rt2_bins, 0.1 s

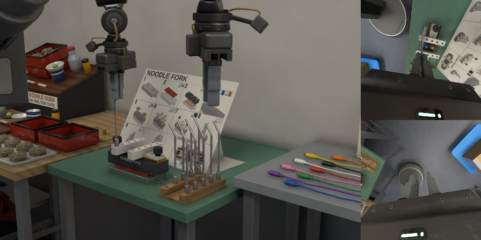R 439 -402 351, 0 0 -100, -17 -99 0, 28. L 395 178 249, 0 0 -100, 88 48 1, 4. Base. Camera 65 -1295 549, 32 92 -24, 94 -33 0

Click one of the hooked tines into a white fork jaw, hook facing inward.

0 128 128 128 128 128 128 190 129 128 131 128 128 128 255 128 128 128
